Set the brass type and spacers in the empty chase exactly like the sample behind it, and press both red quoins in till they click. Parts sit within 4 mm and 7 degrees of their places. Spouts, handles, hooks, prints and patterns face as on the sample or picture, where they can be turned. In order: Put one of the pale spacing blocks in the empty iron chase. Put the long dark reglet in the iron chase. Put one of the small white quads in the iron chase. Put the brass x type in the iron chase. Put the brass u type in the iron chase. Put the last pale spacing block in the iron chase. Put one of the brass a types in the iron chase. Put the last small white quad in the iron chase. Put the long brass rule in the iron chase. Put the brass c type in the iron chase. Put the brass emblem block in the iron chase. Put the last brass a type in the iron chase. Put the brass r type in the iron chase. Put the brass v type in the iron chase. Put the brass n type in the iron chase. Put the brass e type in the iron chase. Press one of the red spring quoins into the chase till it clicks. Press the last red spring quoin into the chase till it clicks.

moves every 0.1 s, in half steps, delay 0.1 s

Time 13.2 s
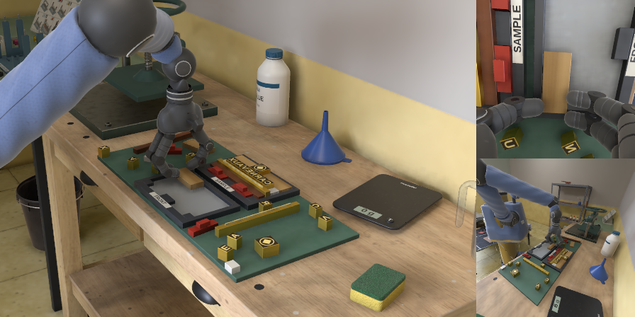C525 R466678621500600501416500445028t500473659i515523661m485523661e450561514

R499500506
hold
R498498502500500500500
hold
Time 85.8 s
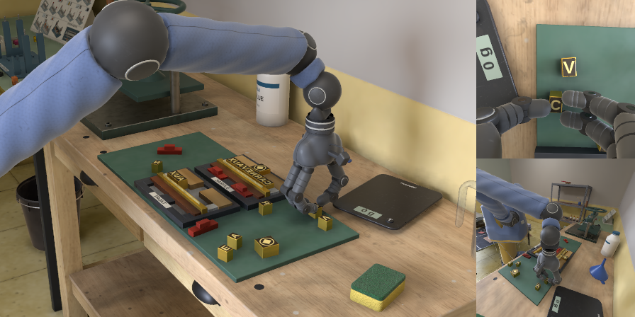C525 R540678578500600500415500448012t500482658i515517660m485516660e455568508

R496498499t500502499i500498499m500498499
R498496498i500500499
R498492498t500503499i500498499m500498499
R498490498t500503499
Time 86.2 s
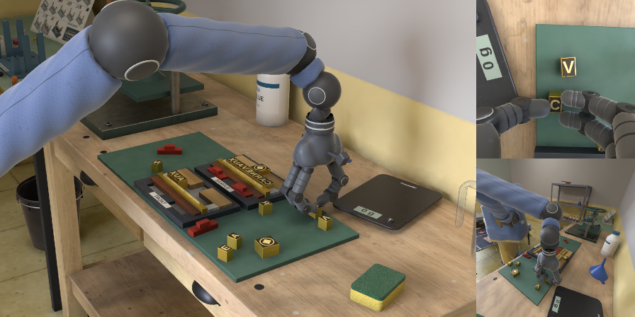C525 R540677578500600500415500448012t500482658i515516660m485516660e455568508

Rt500503499
Rt500504498i500498499m500497498
Ri500497499m500496498
Rt500505498
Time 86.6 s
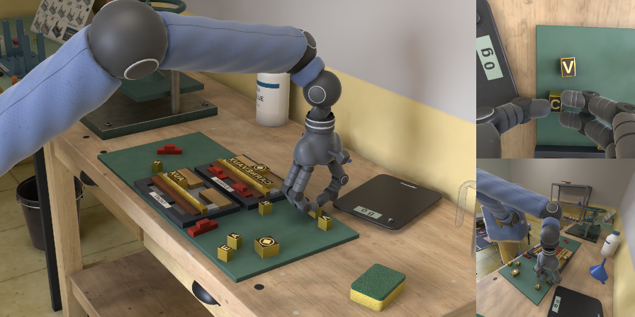C525 R540677578500600500415500448011t500482658i515516660m485516660e455568508

R496494501i500496499m500495498
R496490501t500506497
R498482498i500495498m500494497
R498464498t500507496
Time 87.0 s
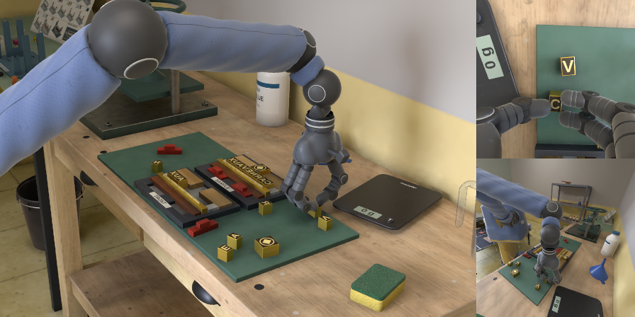C525 R540676578500600500415500448011t500482659i515516660m485515661e454567508

R494448499500502500500
R478448501500514500500
R456456504498532500500
R428466506498554500500
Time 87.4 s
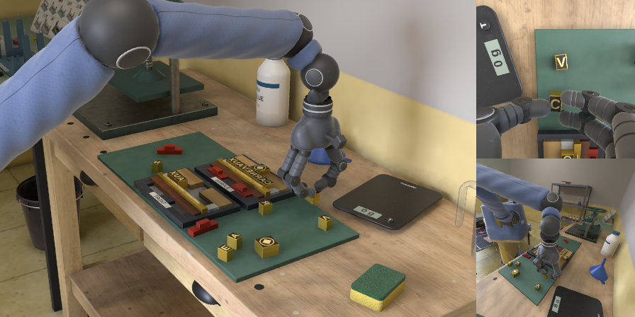C525 R536667578500600500410500457011t500482659i515516660m485515661e450563507

R401470508498572500500
R389476509498580500500
R389480509498580500500
R395490509496578501500
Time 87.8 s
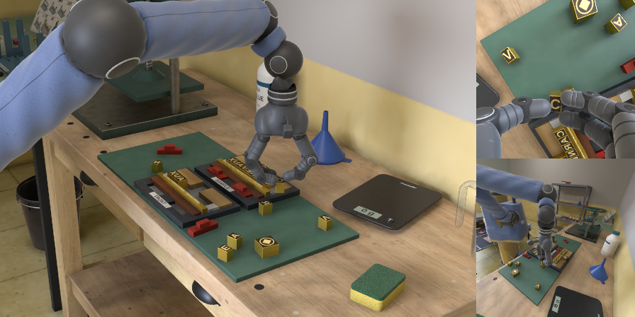C525 R515662580501600499400501510011t500482659i515516660m485516661e448564494

R400500511497574503500e488500474
R404506510498572502500e481490482
R403508508498570500500e490502476
R407512507498568500500e499510476
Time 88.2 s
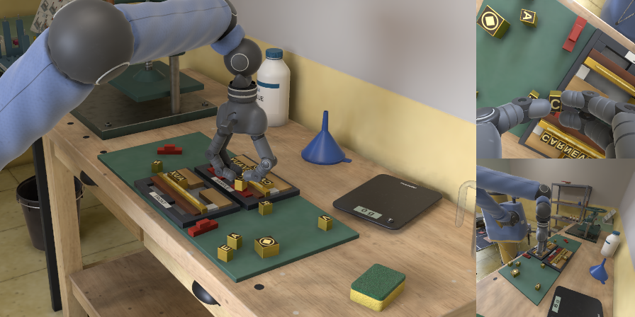C525 R496663582500600497419502558011t500482659i515516660m485516661e444564488

R419516506498560502500e485490489
R433514505498548502500e466464504
R454506504498532500500e471468507
R474502502500518500500e490490502
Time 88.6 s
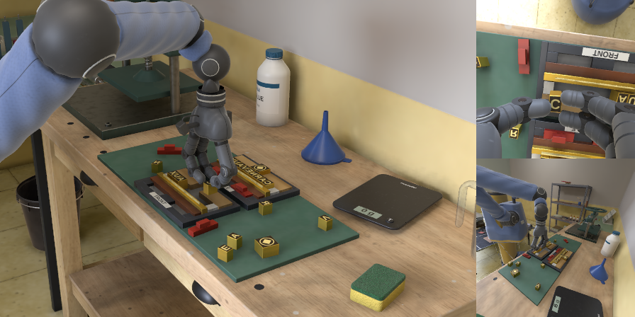C525 R482666583499600496444503583011t500482659i515516660m485516661e439559487

R490502500e503504497
R498502498
R498500498500500502500
hold
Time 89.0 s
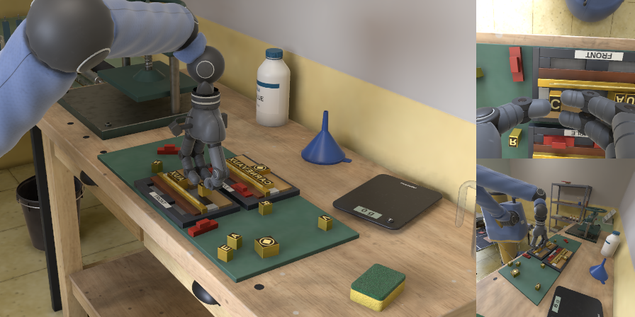C525 R481667583498600496446502584011t500482659i515516660m485516661e439559487

hold
hold
R500502500502498502500
R502506500
R502510500
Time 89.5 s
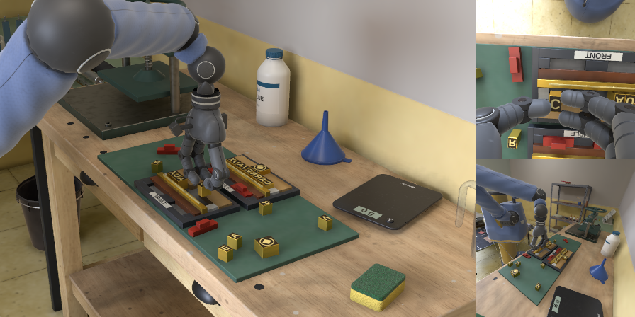C525 R481668583497600497446501584011t500482659i515516660m485516661e439560486

R498510498500500502500
R496514499
R495516497
R497516497
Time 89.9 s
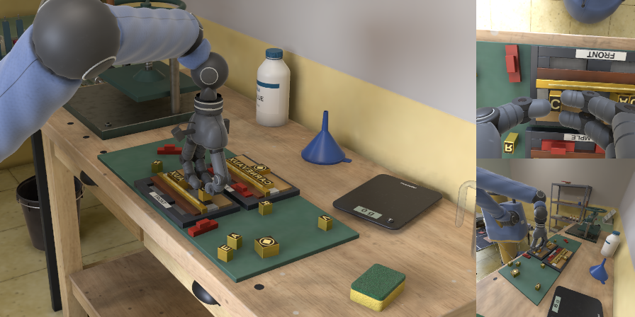C525 R482671583496600498446500584011t500482659i515516660m485516661e441562486

R499514496
R499510496
R499506496
hold
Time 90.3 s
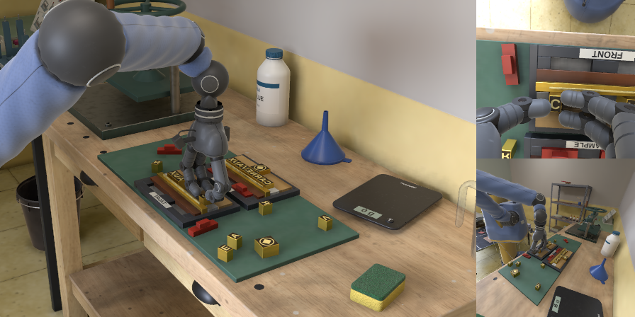C525 R482675583496600497446500584011t500482659i515516660m485516661e443564486

hold
hold
R498498500t500504498i500497499m500496498
Rt500501500i500499500m500499500
Rt500498500i500502500m500502500
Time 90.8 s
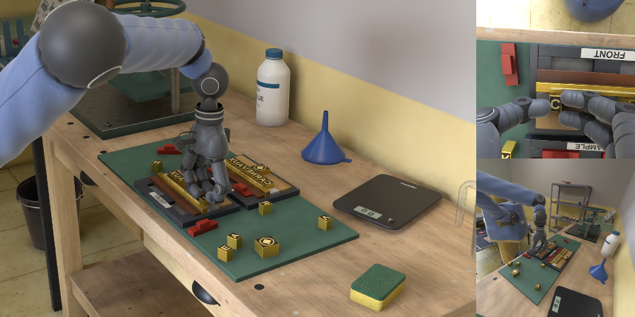C525 R482675583496600498446500584011t500482659i515516660m485515661e443564486

Rt500499500i500501500m500501500
R498492498t500498500i500502500m500503500
R499488496500498500500t500497500i500504500m500504500
R505480487500488500500t500488501i500512500m500512500
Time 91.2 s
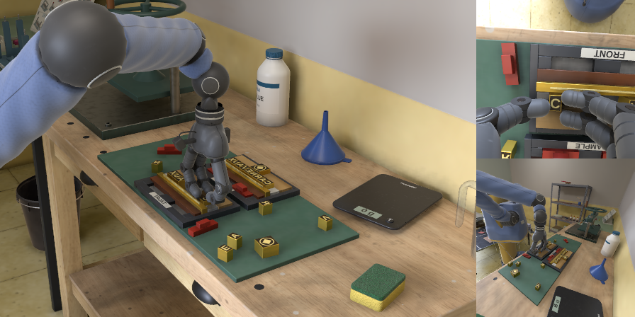C525 R482674582496600498445500584016t500480659i515518660m485518661e442563485

R515476474502476500500t500487501i500513499m500513499
R532472452502454500500i500510500
R546474432502436500500t500496500
R554476422504424499500t500499499m500501500e461478474
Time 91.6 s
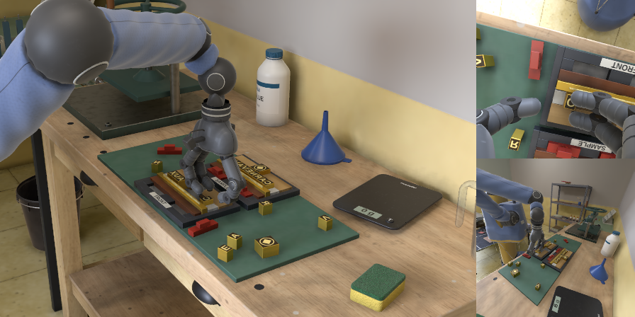C525 R489670573497600498423499563040t500468660i515530660m485530660e437560481

R556484420504422499500
R557490417502422498500
R556500420501422496500
R554506420501422496500e491508477
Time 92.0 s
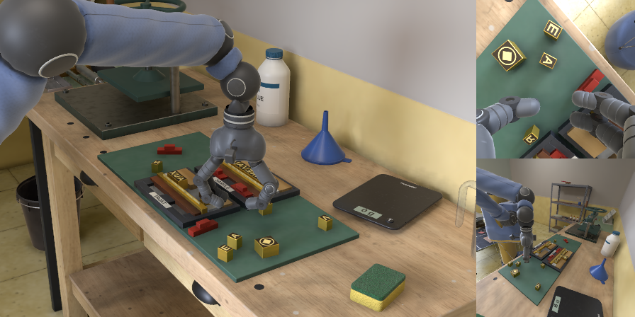C525 R501669557498600499401498512041t500468659i515531660m485530660e429556476

R552512422502424498500e505524470
R546514430500434498500e508520480
R537512446500450498500e503506493
R521508466499466496500
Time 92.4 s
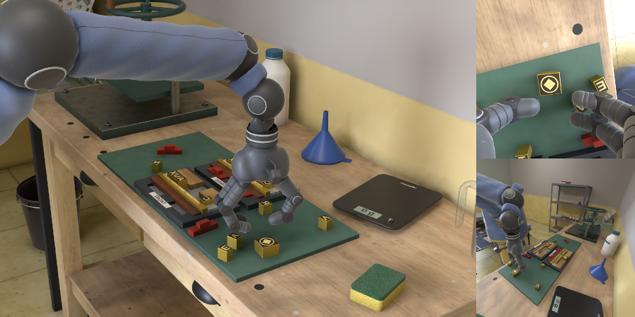C525 R511672543499600500406499466041t500468659i515531660m485530660e429559472

R510502481500480498500
R502500491
R500502498
R498502500500500498500
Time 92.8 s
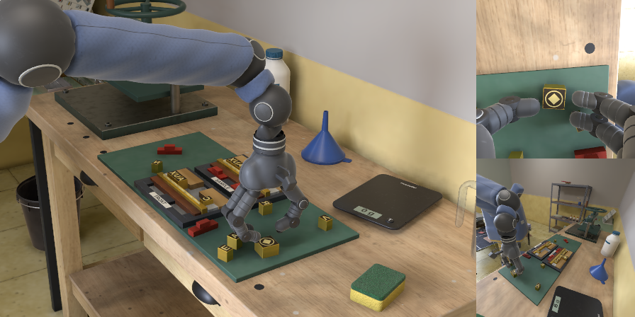C525 R513673540500600500409500458041t500468659i515531660m485530660e428559472

hold
R496496499
hold
hold
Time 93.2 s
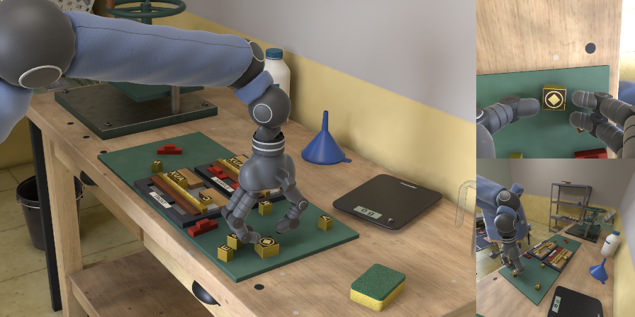C525 R513673540500600500409500458041t500468659i515531660m485530660e428559471

R498504500
R498512500
R498518500
R498518500
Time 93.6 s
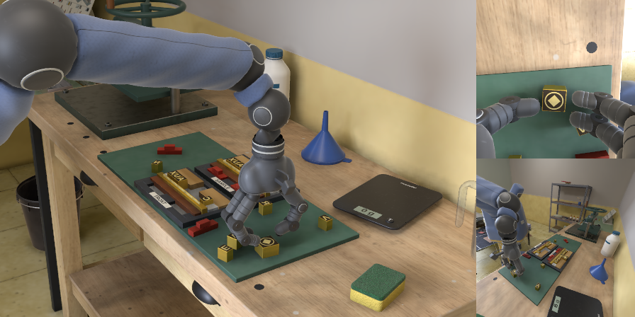C525 R513676541500600500409500458041t500468659i515531660m485530660e430560471

R498516500
R496514499t500505500i500495500m500496500
R496508499t500506500m500495500
R498504498i500495500m500495500
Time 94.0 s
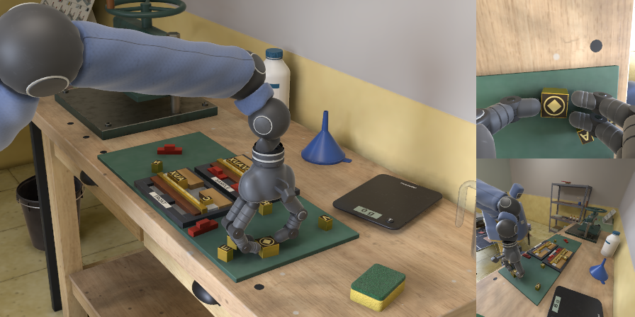C525 R513679541500600500409500458034t500471659i515527660m485528660e431562470

Rt500499500i500495500m500495500
Rt500501499i500497499m500497499
Rt500506497i500494497m500495498
Rt500511495i500492496m500493496
Rm500493497
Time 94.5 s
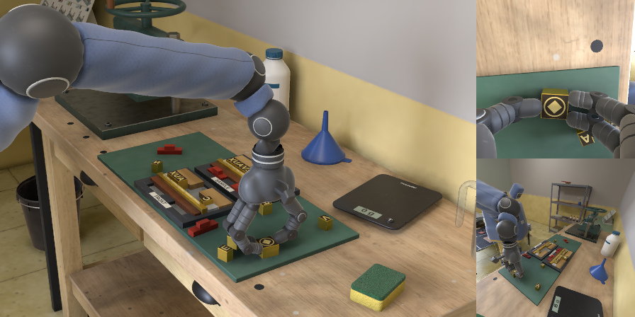C525 R513680541500600500409500458031t500472658i515525660m485525659e431562470

Rt500511496i500491497m500492497
R496496501
R496492501
R498484500
R498462498
R496442501
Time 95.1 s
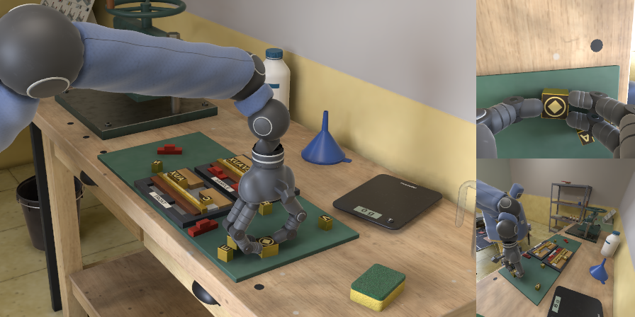C525 R513678541500600500409500458031t500472658i515525660m485525660e430561471

R493436506500496500500e495492505
R488446517500486500500e508506498
R473462545500462500500e509500512
R457472573500440500500
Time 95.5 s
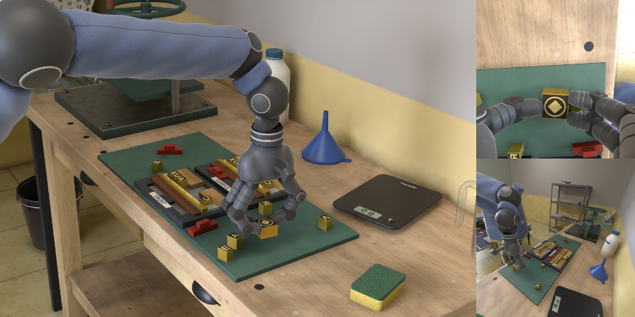C525 R511667543501600500413501451031t500472658i515525660m485525660e428559471

R442478597500424500500e509484541
R436480607500414500500e526500535
R435490609500410500500e528500541
R437498609500412502500e525496548
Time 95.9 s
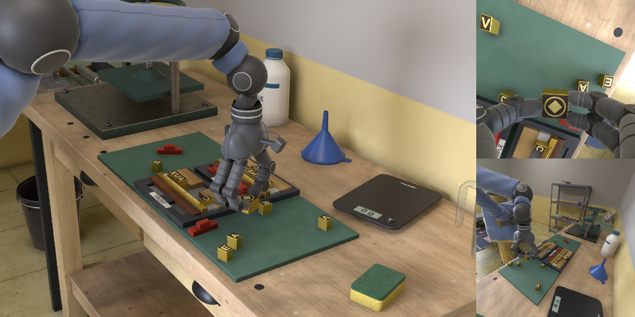C525 R500663563501600499452500412031t500472658i515525660m485525660e431556480

R435506609502412502500e541512544
R437512609502412502500e543512546
R441520602502416502500e537508553
R443522593502424502500e545520551
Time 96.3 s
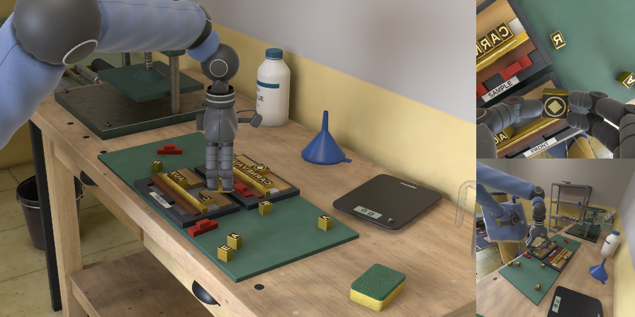C525 R487666586501600499513499401031t500472658i515525660m485525660e437555492

R453518574502438502500e543526537
R467514553502454502500
R480506531502474500500
R487500515502488500500
